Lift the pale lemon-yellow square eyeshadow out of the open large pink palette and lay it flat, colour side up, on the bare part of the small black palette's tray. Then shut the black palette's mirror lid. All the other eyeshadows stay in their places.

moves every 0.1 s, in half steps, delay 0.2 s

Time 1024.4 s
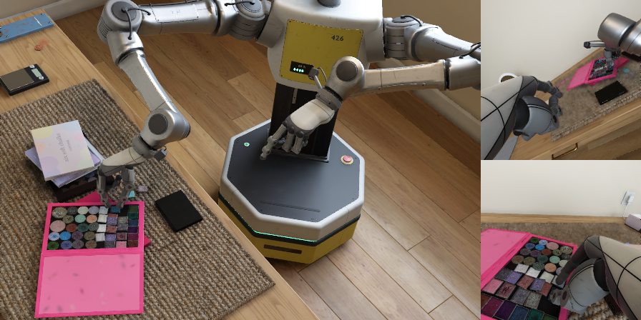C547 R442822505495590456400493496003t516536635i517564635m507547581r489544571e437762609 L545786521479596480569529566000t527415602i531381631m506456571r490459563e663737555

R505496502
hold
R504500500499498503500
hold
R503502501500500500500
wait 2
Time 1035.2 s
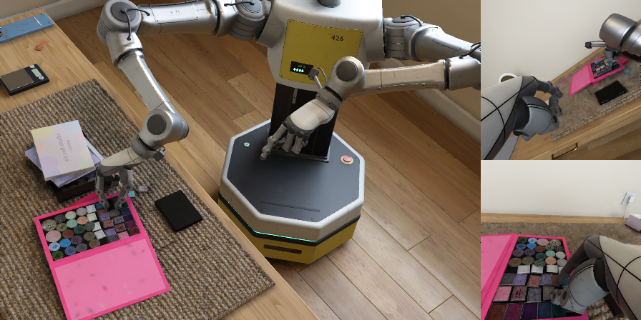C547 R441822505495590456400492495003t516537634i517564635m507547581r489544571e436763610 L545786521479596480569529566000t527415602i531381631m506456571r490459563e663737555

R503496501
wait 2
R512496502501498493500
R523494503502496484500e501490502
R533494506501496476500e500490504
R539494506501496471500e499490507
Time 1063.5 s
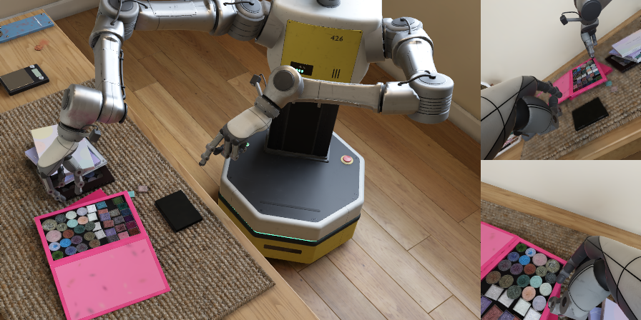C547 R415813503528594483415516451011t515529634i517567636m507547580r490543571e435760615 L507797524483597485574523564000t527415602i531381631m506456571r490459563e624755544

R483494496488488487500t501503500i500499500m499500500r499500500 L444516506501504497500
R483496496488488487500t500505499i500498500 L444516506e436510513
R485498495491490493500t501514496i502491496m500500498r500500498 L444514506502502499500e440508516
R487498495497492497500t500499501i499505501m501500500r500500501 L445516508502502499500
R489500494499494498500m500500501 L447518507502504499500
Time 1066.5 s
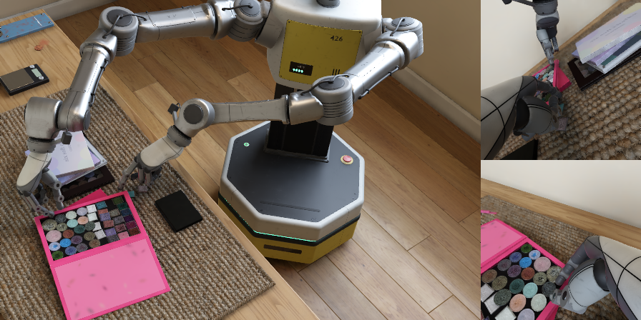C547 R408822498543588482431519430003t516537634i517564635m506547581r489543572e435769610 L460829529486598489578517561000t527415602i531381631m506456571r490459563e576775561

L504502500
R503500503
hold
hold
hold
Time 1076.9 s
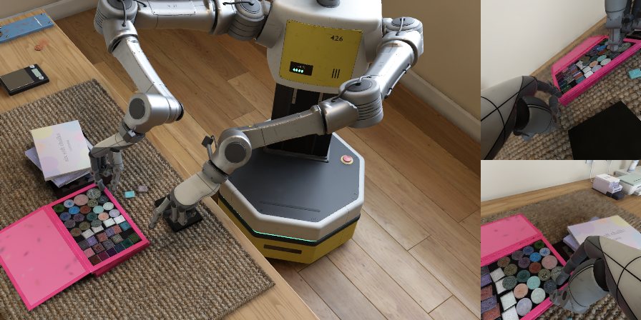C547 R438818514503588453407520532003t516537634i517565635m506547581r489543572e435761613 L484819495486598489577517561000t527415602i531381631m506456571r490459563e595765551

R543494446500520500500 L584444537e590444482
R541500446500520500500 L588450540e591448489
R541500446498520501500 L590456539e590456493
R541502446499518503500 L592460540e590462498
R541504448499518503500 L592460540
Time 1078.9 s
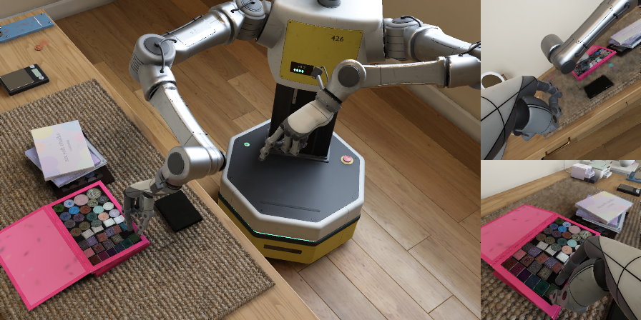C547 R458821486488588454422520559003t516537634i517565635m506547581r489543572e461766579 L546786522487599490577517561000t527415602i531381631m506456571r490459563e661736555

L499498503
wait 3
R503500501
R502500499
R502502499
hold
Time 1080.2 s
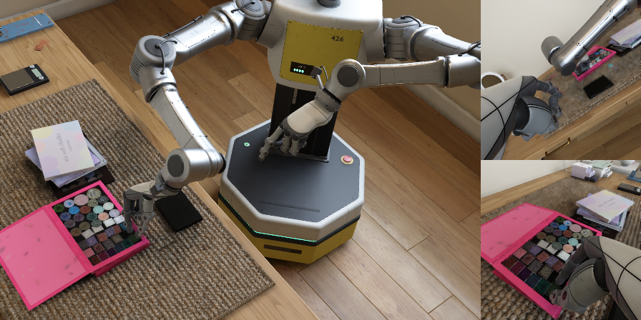C547 R458822486488588454422520559003t516537634i517565635m506547581r489543572e461767578 L546786522487599490577517561000t527415602i531381631m506456571r490459563e661736555

hold
R503498503
hold
hold
R501500502
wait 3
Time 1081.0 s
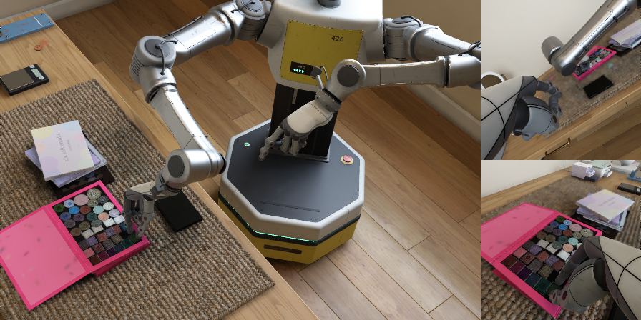C547 R458823486488588454422520559003t516537634i517565635m506547581r489543572e461767578 L546786522487599490577517561000t527415602i531381631m506456571r490459563e661736555

R503498503
hold
R501498502
R501498502
hold
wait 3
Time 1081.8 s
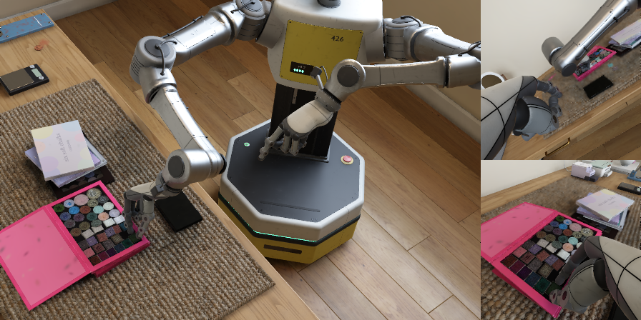C547 R458823486488588454422520559003t516537634i517565635m506547581r489543572e461767578 L546786522487599490577517561000t527415602i531381631m506456571r490459563e661736555

hold
R503498501
hold
hold
hold
R502496499
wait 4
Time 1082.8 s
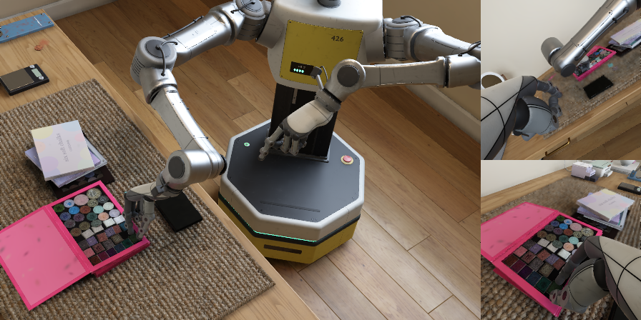C547 R458823485488588454422520559003t516537634i517565635m506547581r489543572e461768578 L546786522487599490577517561000t527415602i531381631m506456571r490459563e661736555

R503498501
hold
hold
hold
R503496501
hold
hold
R503498501
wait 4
R503496501
R502496499
hold
R503498501
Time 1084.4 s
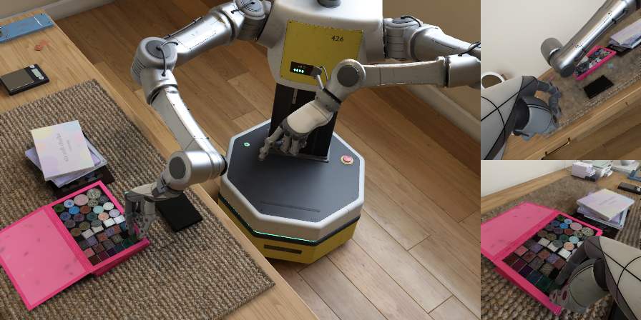C547 R459823485488588454422520559003t516537634i517565635m506547581r489543572e462768577 L546786522487599490577517561000t527415602i531381631m506456571r490459563e661736555

hold
R503498501
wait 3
R503498501
hold
R503496501
R503496501
hold
hold
R503498501
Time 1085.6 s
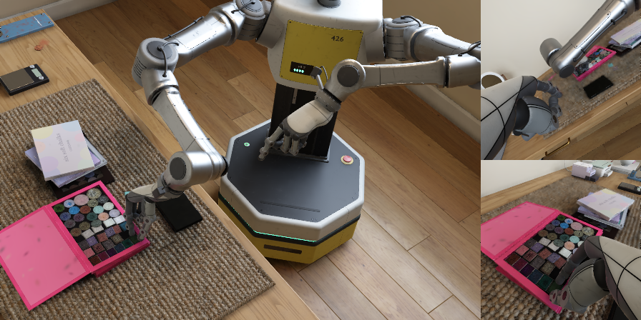C547 R459823484488588454422520559003t516537634i517565635m506547581r489543572e463768577 L546786522487599490577517561000t527415602i531381631m506456571r490459563e661736555

hold
hold
hold
R502496499
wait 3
R502498504
R500496504
R500494504
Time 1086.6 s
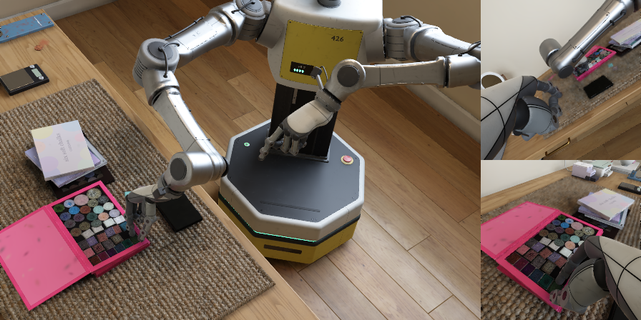C547 R459823484488588454422520559003t516537634i517565635m506547581r489543572e463768577 L546786522487599490577517561000t527415602i531381631m506456571r490459563e661736555

R502492504
R501490502
R501490502
R501492502
hold
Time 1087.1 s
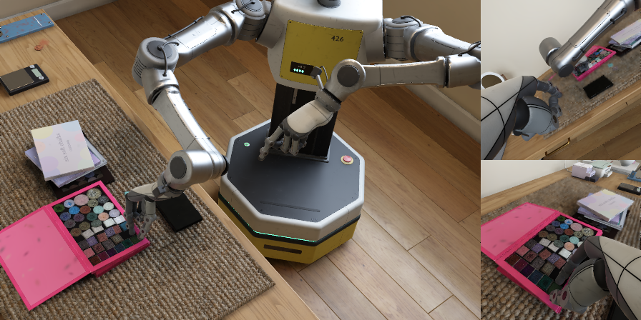C547 R459822484488588454422520559003t516537634i517565635m506547581r489543572e463767577 L546786522487599490577517561000t527415602i531381631m506456571r490459563e661736555

hold
hold
R497498508505500507500
R489498515510500513500
R481496521513500521500e514496488
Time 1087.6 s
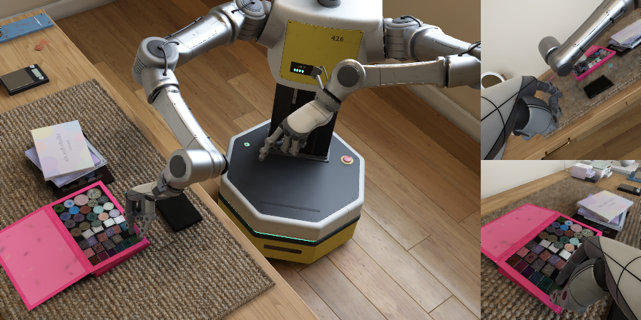C547 R458821485486589456422518559003t516537634i517565635m506547581r489543572e463767577 L546786522487599490577517561000t527415602i531381631m506456571r490459563e661736555

R478498524516500524500
R479500524516502524500
R484502519514502518500
R488502513509500511500
R493504509
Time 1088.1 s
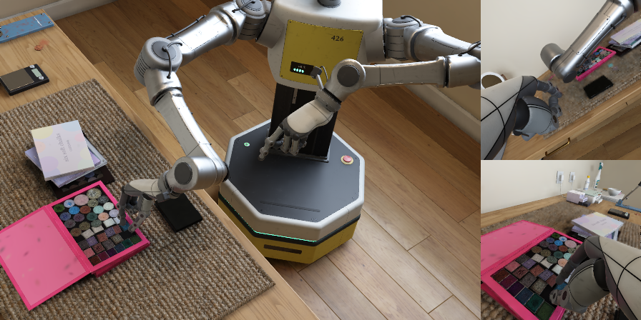C547 R452822490470590468421495561003t516537634i517565635m506547581r489543572e465767575 L546786522487599490577517561000t527415602i531381631m506456571r490459563e661736555

hold
hold
R501498502
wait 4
R501500502
hold
R501500502
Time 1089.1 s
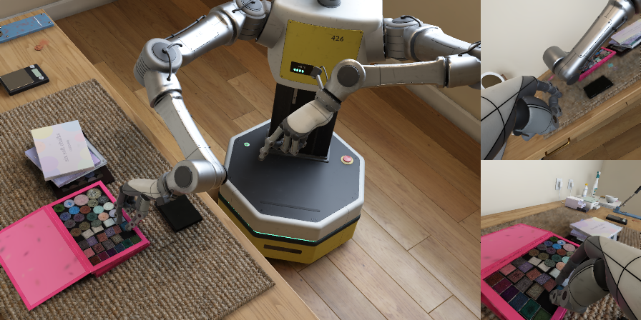C547 R451823491468590469421492560003t516537634i517565635m506547581r489543572e464767576 L546786522487599490577517561000t527415602i531381631m506456571r490459563e661736555

R501500502
hold
hold
R502498504
hold
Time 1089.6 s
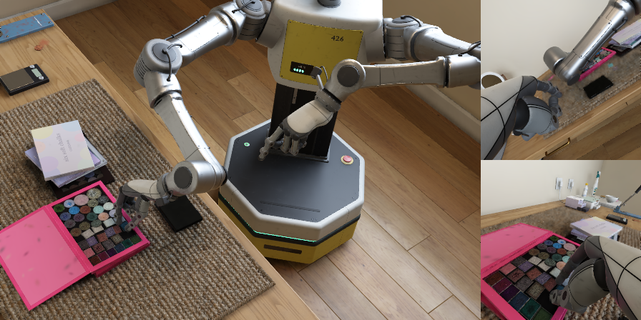C547 R451823491468589469421492560003t516537634i517565635m506547581r489543572e464767576 L546786522487599490577517561000t527415602i531381631m506456571r490459563e661736555

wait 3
R500498504
hold
R500498504
hold
R499496503
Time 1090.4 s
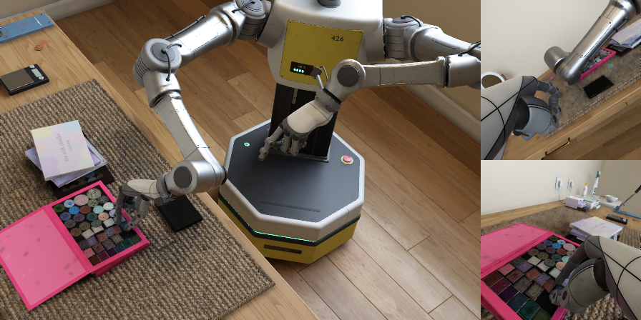C547 R450823492468589469421492560003t516537634i517565635m506547581r489543572e464767576 L546786522487599490577517561000t527415602i531381631m506456571r490459563e661736555

hold
hold
R502498504
hold
hold
hold
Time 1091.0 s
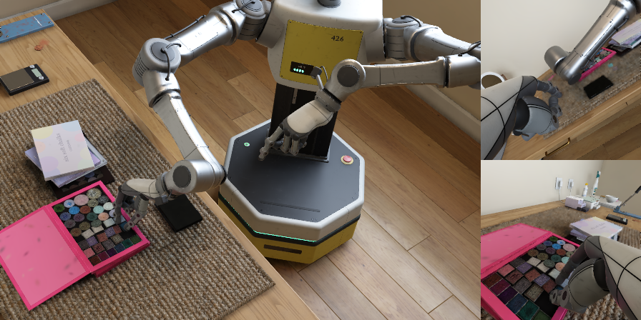C547 R450823492468590469421492560003t516537634i517565635m506547581r489543572e463767576 L546786522487599490577517561000t527415602i531381631m506456571r490459563e661736555

hold
hold
R502498504
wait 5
R499496503
hold
hold
R502498504
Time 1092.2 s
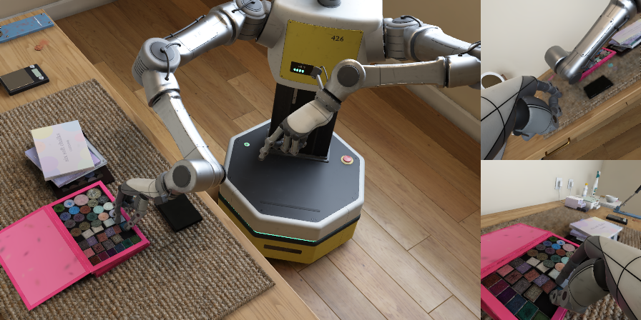C547 R450823492468590469421492560004t516536634i517565635m506547581r489543572e463767577 L546786522487599490577517561000t527415602i531381631m506456571r490459563e661736555

hold
hold
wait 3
R503496501
R503494501
R503490501
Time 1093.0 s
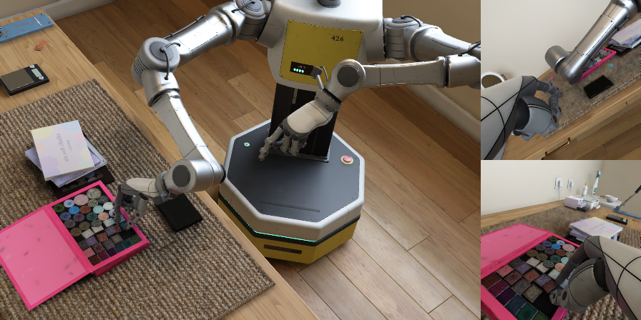C547 R450823493468590469421492560004t516536635i517565635m506547581r489543572e463767577 L546786522487599490577517561000t527415602i531381631m506456571r490459563e661736555

R503490501
R503490501
hold
hold
hold
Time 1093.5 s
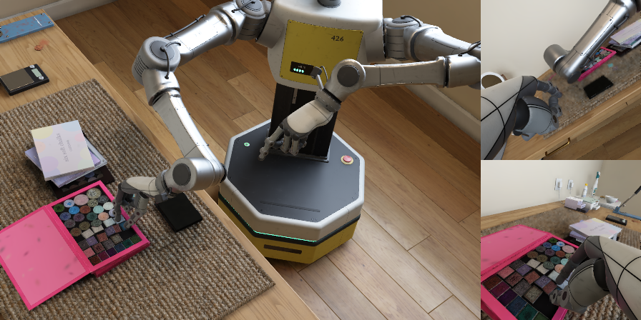C547 R450822492468590469421492560004t516536635i517565635m506547581r489543572e463767577 L546786522487599490577517561000t527415602i531381631m506456571r490459563e661736555

R496494500500508494500
R485490495499516487500
R476490488498522486500
R471492486499528487500
R475496487500526489500
R481498491500522494500
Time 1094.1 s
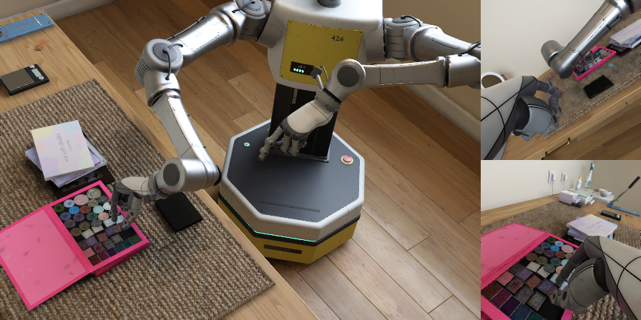C547 R446821490472592473429499570004t516536635i517565635m506547581r489543572e469768573 L546786522487599489577517561000t527415602i531381631m506456571r490459563e661736555

R488502496499514498500
R496506500
R498504501499502503500
R501500502
hold
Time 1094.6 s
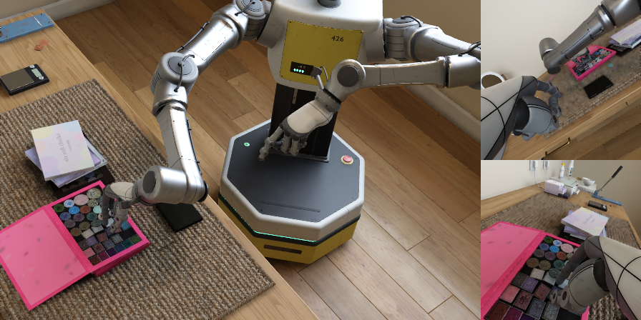C547 R442822488473593477439502579004t516536635i517565635m506547581r489543572e476772568 L546786522487599490577517561000t527415602i531381631m506456571r490459563e661736555

hold
hold
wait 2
R502498506
hold
hold
